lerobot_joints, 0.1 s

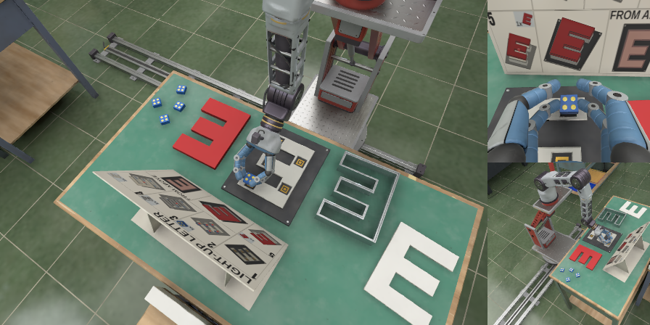R joints 4 65 119 -4 -58 90, 738 -30 64, 81 0 -59, 0 -100 0, 23, tips 18 -20 146, 18 20 146, -18 21 147, -18 -21 147. Torso joints 615. Base. Camera 994 173 801, -35 -29 -89, -52 85 -7
{"j1.pos": 4.0, "j2.pos": 64.8, "j3.pos": 119.2, "j4.pos": -3.6, "j5.pos": -57.8, "j6.pos": 89.8, "grip.pos": 19, "thumb_x.pos": 18.4, "thumb_y.pos": -19.7, "thumb_z.pos": 146.4, "index_x.pos": 18.4, "index_y.pos": 19.7, "index_z.pos": 146.5, "middle_x.pos": -18.4, "middle_y.pos": 20.7, "middle_z.pos": 146.8, "ring_x.pos": -18.4, "ring_y.pos": -20.6, "ring_z.pos": 146.9, "t1.pos": 615.4, "forward.pos": 0.0, "left.pos": 0.0, "turn_left.pos": 0.0}

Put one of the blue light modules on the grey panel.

{"j1.pos": 3.7, "j2.pos": 66.2, "j3.pos": 118.2, "j4.pos": -3.3, "j5.pos": -58.2, "j6.pos": 89.7, "grip.pos": 19, "thumb_x.pos": 18.4, "thumb_y.pos": -19.9, "thumb_z.pos": 146.4, "index_x.pos": 18.4, "index_y.pos": 20.0, "index_z.pos": 146.7, "middle_x.pos": -18.4, "middle_y.pos": 9.5, "middle_z.pos": 143.6, "ring_x.pos": -18.4, "ring_y.pos": -9.5, "ring_z.pos": 143.6, "t1.pos": 615.3, "forward.pos": 0.0, "left.pos": 0.0, "turn_left.pos": 0.0}
